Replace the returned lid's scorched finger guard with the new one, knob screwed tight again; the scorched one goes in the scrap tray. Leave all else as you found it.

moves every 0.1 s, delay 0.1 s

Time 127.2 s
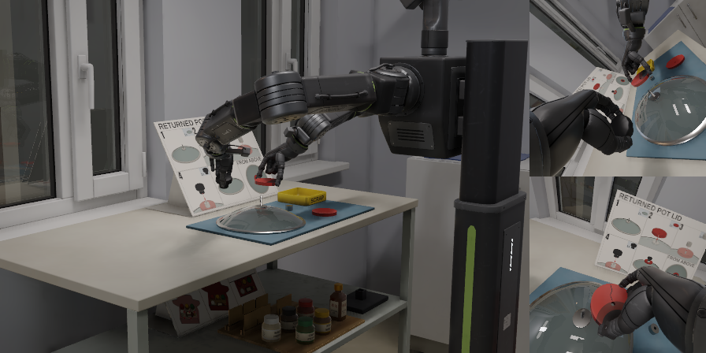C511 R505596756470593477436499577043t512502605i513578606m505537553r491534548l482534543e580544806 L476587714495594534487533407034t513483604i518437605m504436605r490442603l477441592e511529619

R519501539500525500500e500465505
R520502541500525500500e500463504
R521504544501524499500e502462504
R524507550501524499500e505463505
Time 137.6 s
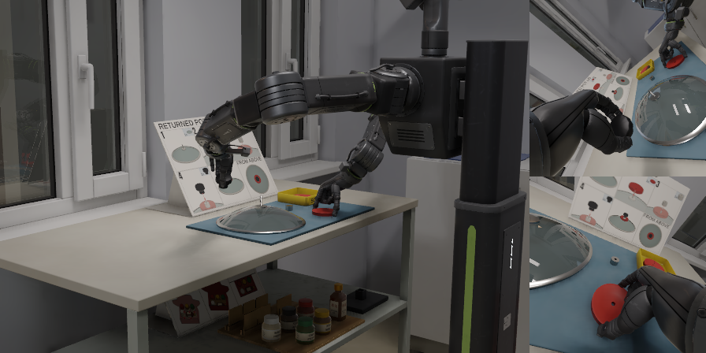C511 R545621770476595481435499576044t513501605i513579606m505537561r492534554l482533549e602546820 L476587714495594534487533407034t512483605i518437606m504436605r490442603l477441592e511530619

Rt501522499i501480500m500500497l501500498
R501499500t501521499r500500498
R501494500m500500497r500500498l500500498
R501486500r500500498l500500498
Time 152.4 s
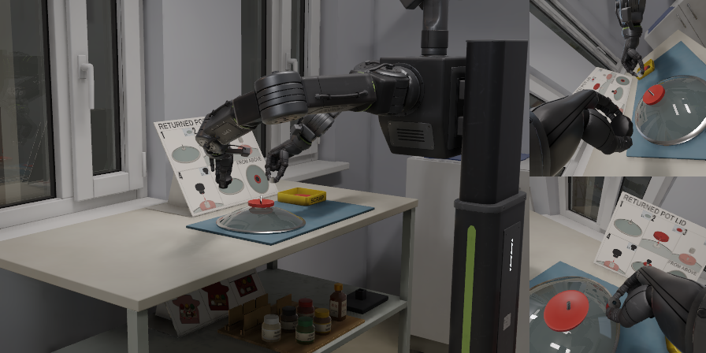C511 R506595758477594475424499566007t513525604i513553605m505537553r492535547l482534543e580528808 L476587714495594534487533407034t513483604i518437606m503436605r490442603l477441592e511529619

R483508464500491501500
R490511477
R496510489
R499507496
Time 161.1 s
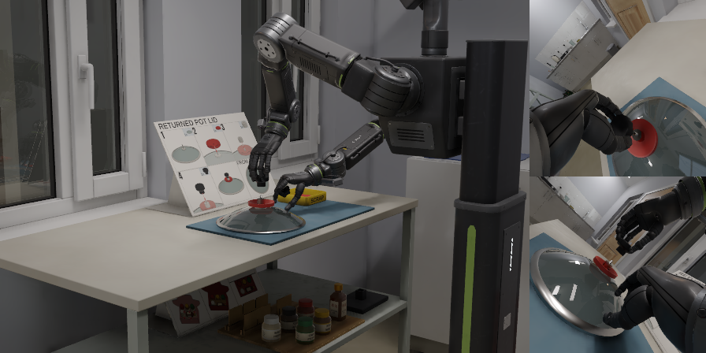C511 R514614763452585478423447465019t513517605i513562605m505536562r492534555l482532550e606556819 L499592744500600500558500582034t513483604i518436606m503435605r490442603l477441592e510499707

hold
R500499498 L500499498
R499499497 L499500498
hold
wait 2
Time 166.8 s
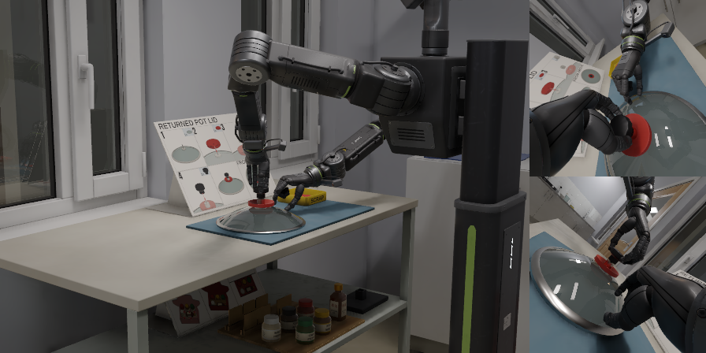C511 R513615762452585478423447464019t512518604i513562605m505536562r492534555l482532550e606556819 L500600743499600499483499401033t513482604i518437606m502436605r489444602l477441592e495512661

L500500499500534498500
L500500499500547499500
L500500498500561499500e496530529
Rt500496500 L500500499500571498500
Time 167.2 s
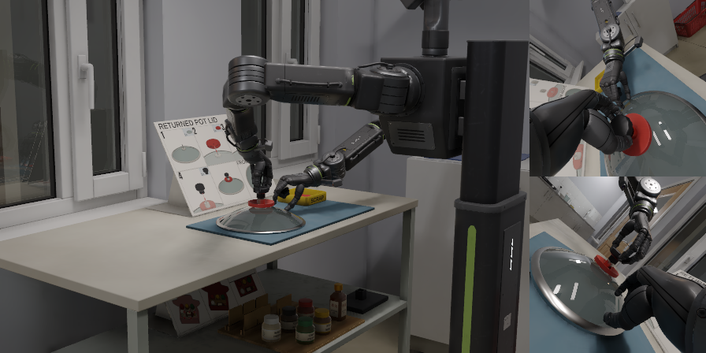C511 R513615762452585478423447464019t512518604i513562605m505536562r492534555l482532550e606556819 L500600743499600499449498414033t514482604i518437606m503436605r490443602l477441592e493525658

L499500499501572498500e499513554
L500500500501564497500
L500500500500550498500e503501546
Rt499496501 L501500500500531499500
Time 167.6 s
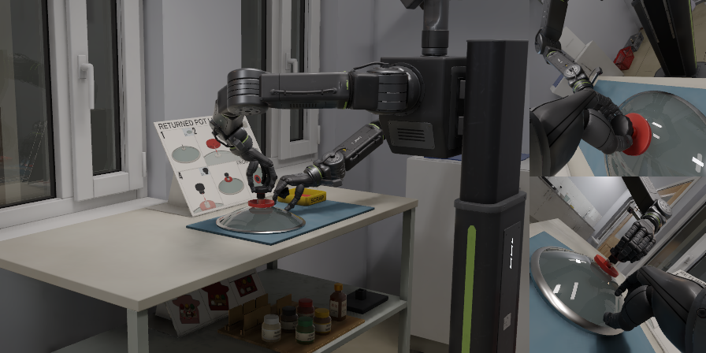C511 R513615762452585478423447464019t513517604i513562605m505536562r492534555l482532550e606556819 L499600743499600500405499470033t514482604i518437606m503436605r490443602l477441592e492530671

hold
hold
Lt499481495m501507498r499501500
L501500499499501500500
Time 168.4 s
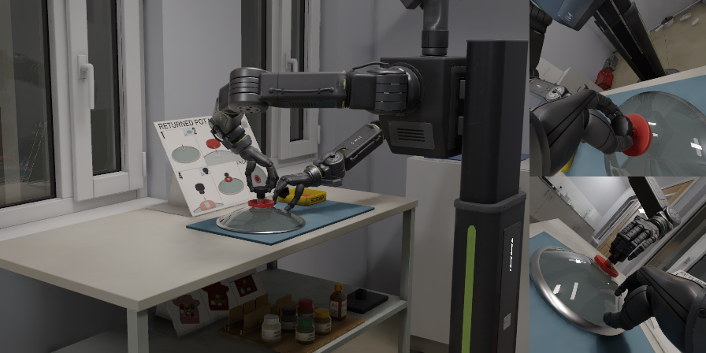C511 R513615762452585478423447464019t513518605i513562605m505536562r492534555l482532550e606556819 L499600743500600500400500497033t513483604i518437606m503436605r489444602l477441592e493530678

L502500501500497499500t500501500i500499500m500499500r500499500l500499500
Rt499495501 L502500501500494500500t500501500i500498500m500498500r500498500l500498500
L501500501500483500500t500501500i500497500m500497500r500497500l500497500
L501500500500470500500t500501500i500497500m500497500r500496500l500496500e497497477
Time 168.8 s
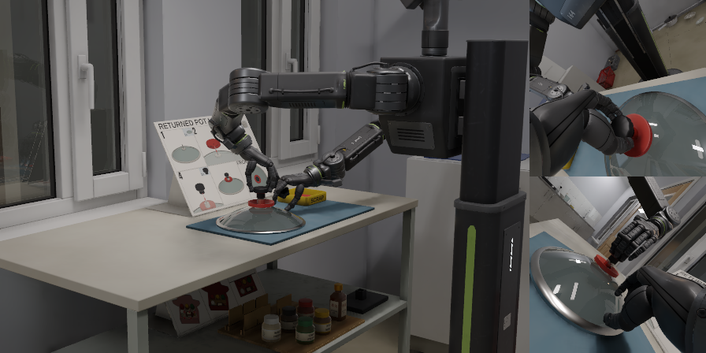C511 R513615762452585478423447464020t512517604i513562605m505536562r492534555l482532550e606556819 L499600743500600500400500493038t514486605i518436606m503435605r489443602l477440592e493530678

L501500500500451500500t500506500i500495500m500494500r500490500l500491500
Re500503499 L501500500500436500500m500497500r500489500l500493500e499486453
L501499500500425500500t499504500l500495500
Rt500496500 L502498500501423500500l500496500e504467463
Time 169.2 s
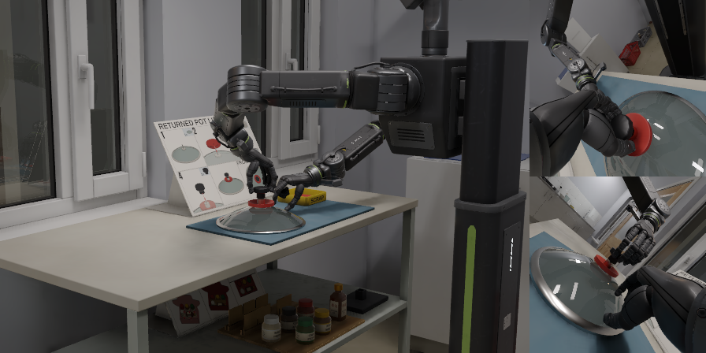C511 R513615762452585478423447464020t512517605i513562605m505536562r492534555l482532550e606556819 L499600743499600499416498445048t513491605i518431606m503430605r489433602l477431592e492528669

L502497501502436499500t499500500
L503497501503452499500t500499500e506459496
L503498501503465499500
L502498500502472499500e507461517
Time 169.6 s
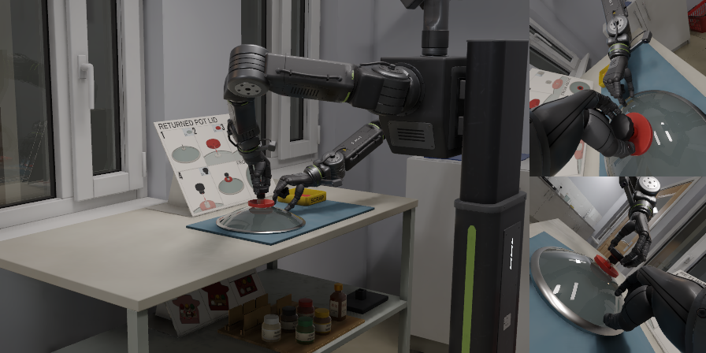C511 R513615762452585478423447464020t512516604i513562605m505536562r492534555l482532550e606556819 L499600744499600499469499405048t513491605i518430606m503430605r489430602l477428592e494518660

L502498499501474499500e505475511
Rt501497501 L502499499500476499500
L504500500500468499500
L502500501500454500500e493554470
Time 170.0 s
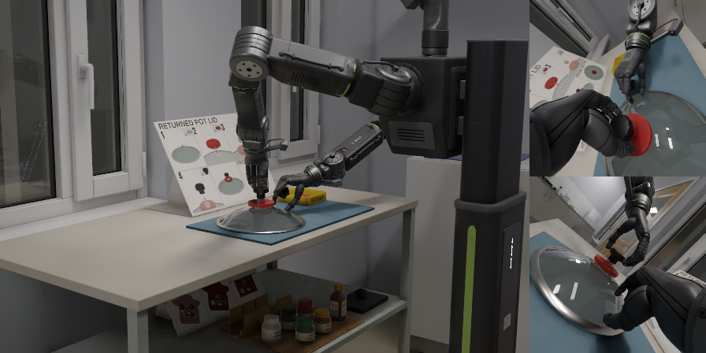C511 R513615763452585478423447464020t512517604i513562605m505536562r492534555l482532550e606556819 L500600743501600499496499400048t513491605i518430606m503430605r489430602l477428592e495509663

L498499501501438502500
L493496502502426503500
L494495502502420503500e495527531
L496496503502418502500e498503560
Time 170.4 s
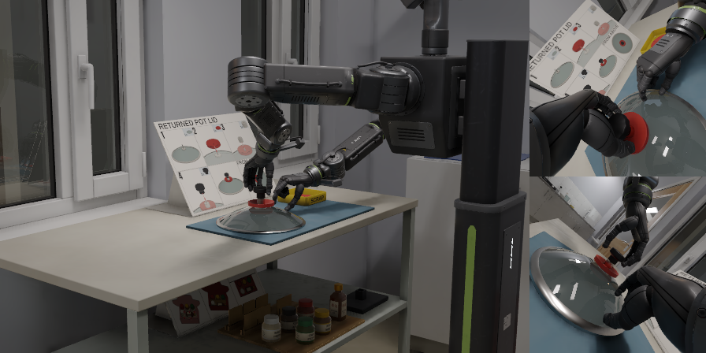C511 R513615762452585478423447464020t512516605i513562605m505536562r492534555l482532550e606556819 L500601743502600497555497416048t513491605i518430606m503430605r489430602l477428592e493524657

L499498502501418502500e505475584
L499499501500418503500e517453599
Rt501497500 L498498499498418503500e529444600
L497496498498417504500e537450591
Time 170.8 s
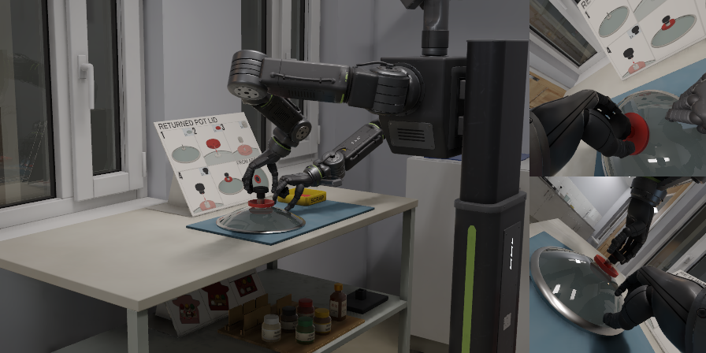C511 R513615763452585478423447464020t513517605i513562605m505536562r492534555l482532550e606556819 L500601744504600501599497488048t513491605i518430606m503430605r489430602l477428592e493521678

L497495498498421503500e538464575
Rt501497500 L498495499498432503500e532478555
L500496499498448501500e523489537
L501498499499468501500e514495522
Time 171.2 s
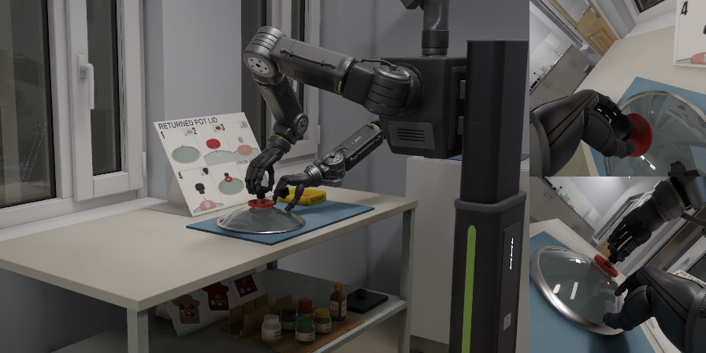C511 R513615763452585478423447464019t513517604i513562605m505536562r492534555l482532550e606556819 L499600744500600501578499563048t513491605i518430606m503430605r489430602l477428592e503508702

hold
hold
L500499500
hold
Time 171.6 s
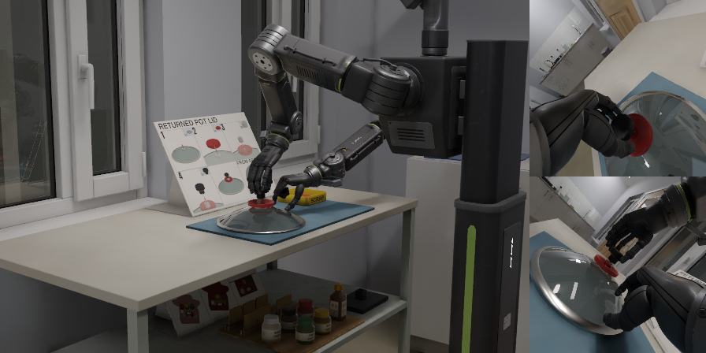C511 R513615763452585478423447464020t513517604i513562605m505536562r492534555l482532550e606556819 L499600744500600500563500577048t513491605i518430606m503430605r489430602l477428592e507506707

hold
L500500499t500496500i500504500m500505500r500505500l500504500
Rt501497501 L500500499t500495500
Lt500495500i500505500m500505500r500505500l500504500
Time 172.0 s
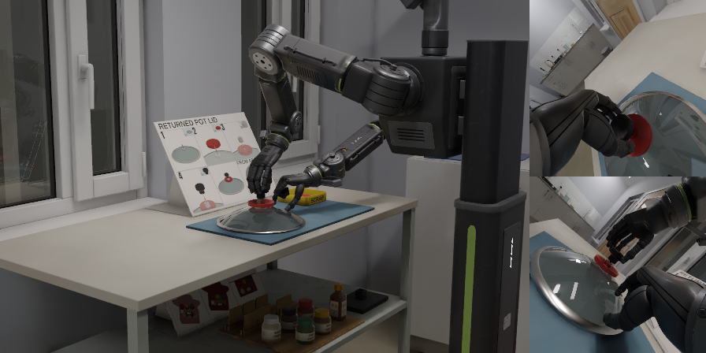C511 R513615763452585478423447464020t513517604i513562605m505536562r492534555l482532550e606556819 L499600744500600500563500577044t513489605i518432606m503432605r489433602l477430592e507506707

L499500499500502500500t500496500i500505500m500505500r500505500l500504500
L499500499500505500500t500496500i500506500m500506500r500505500l500504500
L500500500500510500500t500496500i500501500m501500500r500505500l500504500
L501500500500522500500t500495499i500503499m501501499r500504500l500506500
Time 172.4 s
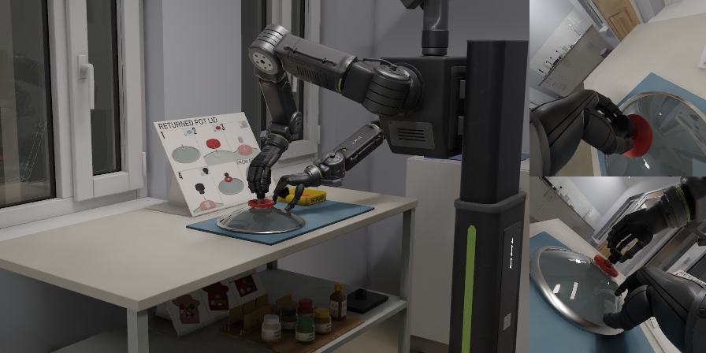C511 R513615763452585478423447464020t513517605i513562605m505536562r492534555l482532550e606556819 L498600744500600500565500576036t513486605i518437606m503437606r489439602l477435592e507506707

L501500500500535500500t501488498i500506499m501503499
L501500499500551499500t501482496i500511498m500507498
L501499499500564499500t501481496e488489469
L502500499500574499500t501480495i499512498m500508498r500502500l500502500e476501449
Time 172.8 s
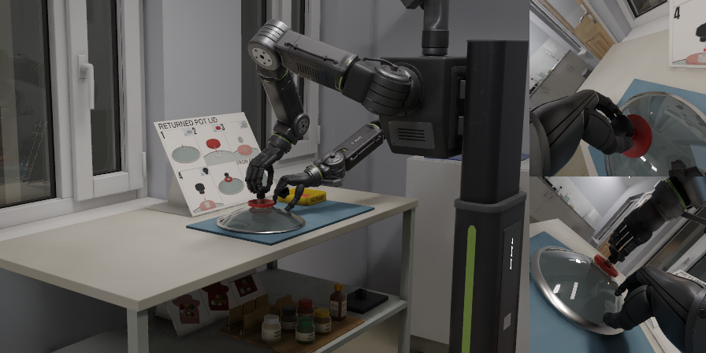C511 R513615763452585478423447464019t513517605i513562605m505536562r492534555l482532550e606556819 L499600744500600500589500546034t513484605i518438605m503437605r489442602l477440592e506504705

L503500499500578499500e466521428
L503500499501580500500e463538410
L503500498502580500500e469550399
L502500497502580500500e480552399
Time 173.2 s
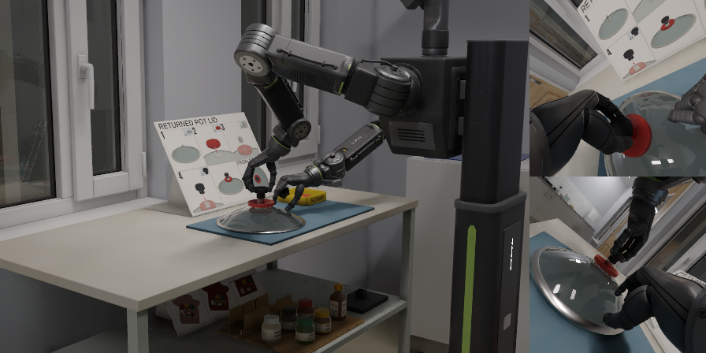C511 R513615763452585478423447464020t513517605i513562605m505536562r492534555l482532550e606556819 L499600745502600499594498466034t513484604i517437606m502437605r489444602l477442592e498507687

L501500497502579501500e492548414
Rt501498500 L500500497502572501500e499531436
L500500497502564500500
L500500497502556499500
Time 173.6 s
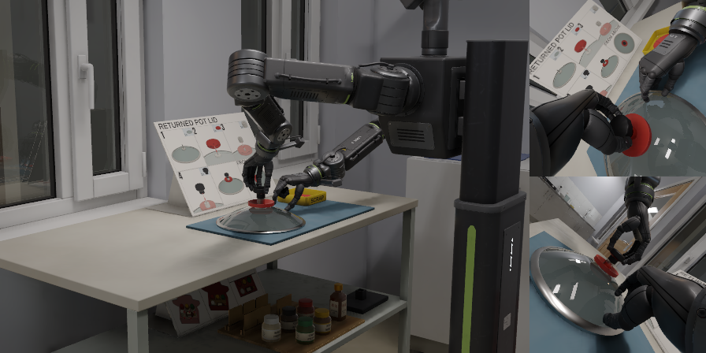C511 R513615763452585478423447464020t513516604i513562605m505536562r492534555l482532550e606556819 L500600744500600497531497405034t512483604i517437606m502436605r489443602l477442592e494521657

Rt501498500 L499500498502549499500e502483505
L498500500503543500500t503482496i500513497m501509498r501503499e499506500
Rt500498501 L498500500502540500500e498529492
Rt500498501 L499500500502540499500
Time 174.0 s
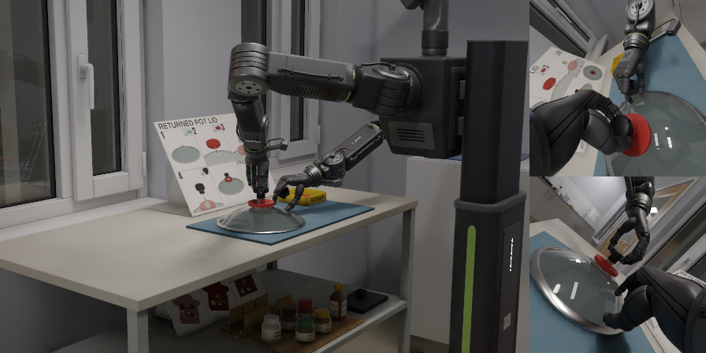C511 R513615763452585478423447464020t513517604i513562605m505536562r492534555l482532550e606556819 L500600743499600498486498401034t513484604i517437605m502437605r490444602l477442592e494517658

L500500499501549499500
L500500498500561498500t499481495i500512498m501507499
L500500498500572498500
Rt501498500 L500500499501577497500e498520553
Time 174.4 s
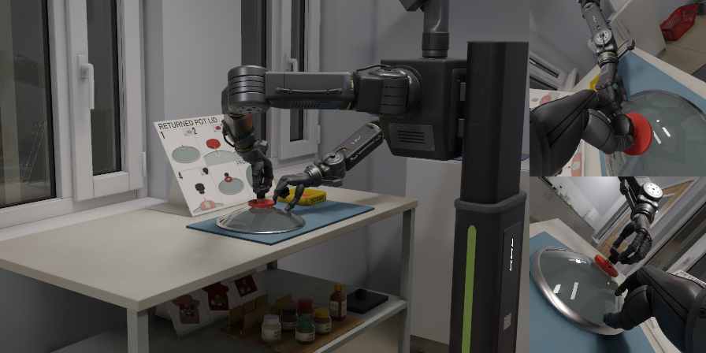C511 R513615763452585478423447464019t512517605i513562605m505536562r492534555l482532550e606556819 L499600743498600498438497422034t515483604i518437605m503437605r490446601l477442592e493528658

L501500499501571497500e500507558
Rt501498500 L501500499501560497500t498482495i499513497m501508498e502494556
L501500500500541498500
hold
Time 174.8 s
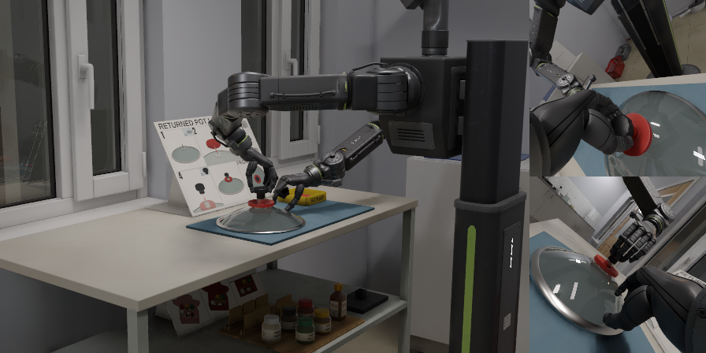C511 R513615763452585478423447464020t513516604i513562605m505536562r492534555l482532550e606556819 L499600743500600500401500483034t513484604i518438605m503437606r490446601l477442592e493532673

L501499500
hold
hold
hold
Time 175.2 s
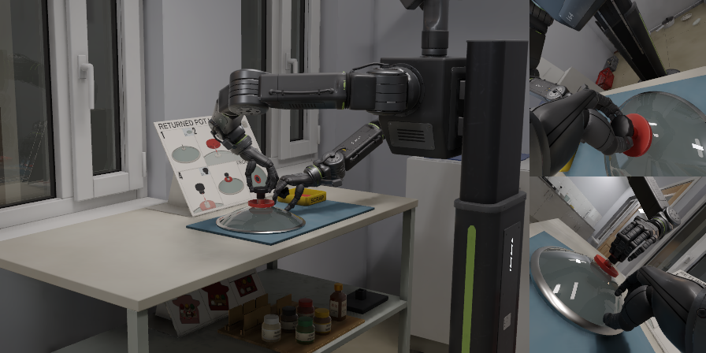C511 R513615763452585478423447464020t513516604i513562605m505536562r492534555l482532550e606556819 L499600743500600500400500497034t513484604i518438605m503437605r490446601l477442592e493531679

Lt499483496i500509498m500506498
Lt500493499i500504500m500502500
Rt501499501 L501499500500498500500t500501500i500499500m500499500r500499500
L501499500500494500500t500501500l500499500
L501500499500483500500t500501500i500498500m500498500r500497500l500497500e498496489
L501500499500469500500t500501500i500498500m500497500r500497500l500496500
Rt501499500 L501500499500451500500t500504500i500495500m500495500r500494500l500494500
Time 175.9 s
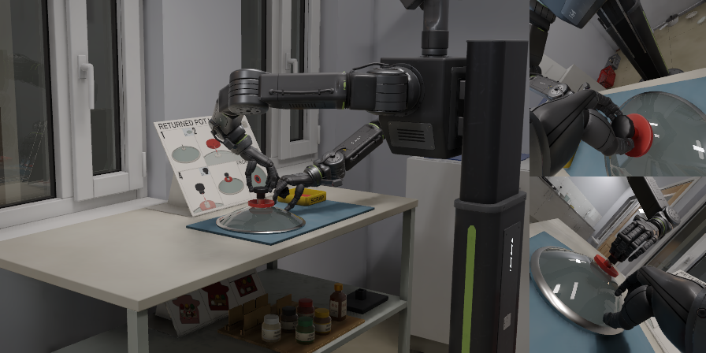C511 R513615763452585478423447464019t513517605i513562605m505536562r492534555l482532550e606556819 L499600743500600500400500491038t514487604i518437605m503436606r490445601l477441592e493530677

Re499504498 L501500499500436500500t500506500i500495500m500495500r500489501l500489500e499488452
L501499499500426500500t499504500r500489501
L501498500501424500500t499501500r500492500e504467462
L502497501502436499500r500496500
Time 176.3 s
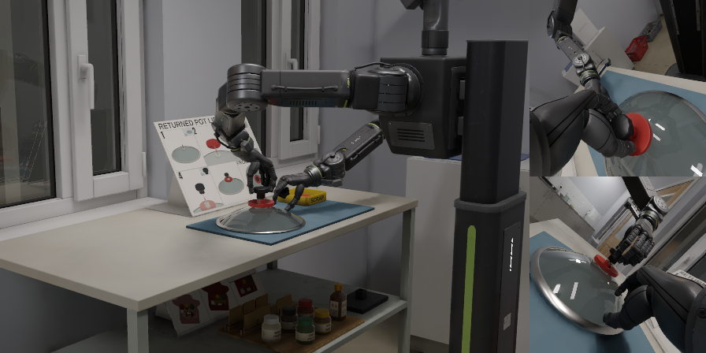C511 R513615763452585478423447464020t513517605i513562605m505536562r492534555l482532550e606556819 L499601743499600498422498437048t513492604i518431605m503431606r490434602l477430592e493527665

Rt501499500 L503497501503452499500i499499500
L503498501503465499500
L502499500502471500500e507461518
L501499499501474500500e506471515
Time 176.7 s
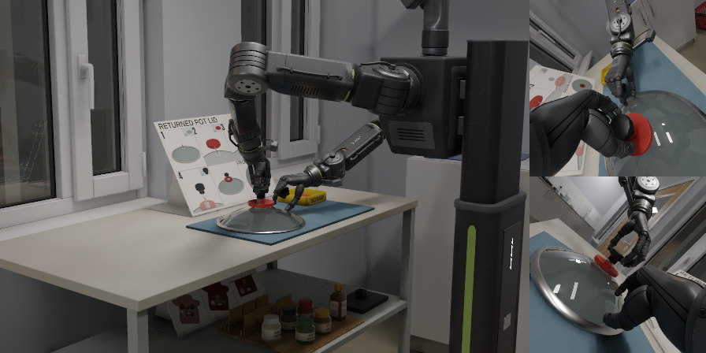C511 R513615763452585478423447464020t512517604i513562605m505536562r492534555l482532550e606556819 L499600744500600499472499404048t512491604i518430605m503430606r490430602l477429592e494515660

L503499499500475499500
L505500500500467498500
L502500501500452499500e493555470
L497498502501437501500
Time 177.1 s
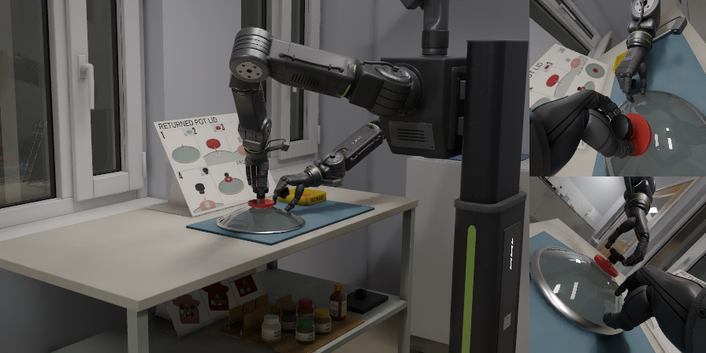C511 R513615763452585478423447464019t513517604i513562605m505536562r492534555l482532550e606556819 L500600743501600498500498400048t512491604i517430605m503430606r490430602l477429592e495511662

L493496502502425503500
L493495502502420503500e496528534
L496496503502418503500e497506558
L499498503501419502500e504475582
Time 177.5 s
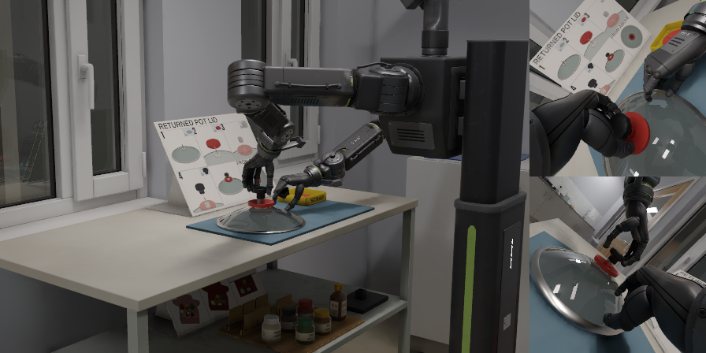C511 R513615762452585478423447464020t512516604i513562605m505536562r492534555l482532550e606556819 L500601744502600498565497424048t512491604i517430605m503430606r490430602l477429592e493526660

L500499501500419502500e517451598
L498498499499418503500e529442600
Rt501500500 L496496498497418504500e537449591
L496495498497423503500e537464574
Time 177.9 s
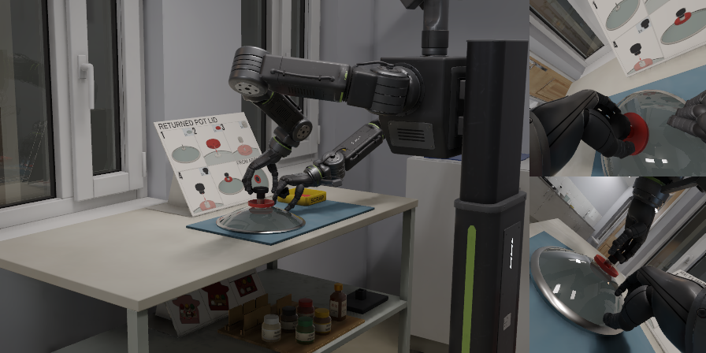C511 R513615763452585478423447464020t513517604i513562605m505536562r492534555l482532550e606556819 L500601745504600501600496499048t512491604i517430605m503430606r490430602l477429592e495517685

L498496499498434502500e531478554
Rt501499501 L500497499499450501500e523489537
L500498500499469501500
L501498500
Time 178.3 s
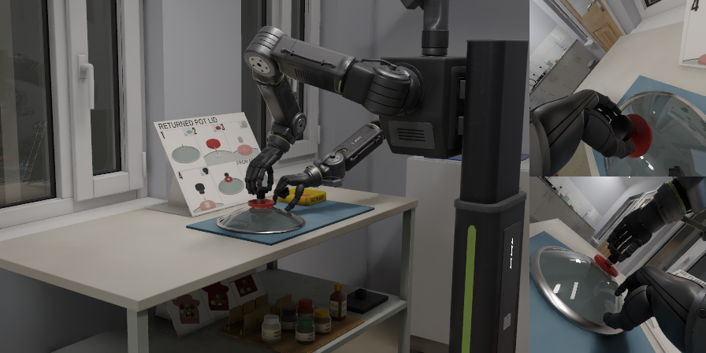C511 R513615763452585478423447464019t513517604i513562605m505536562r492534555l482532550e606556819 L498600744501600500574499567048t512491604i517430605m503430606r490430602l477429592e505507704

hold
L500499499
hold
hold
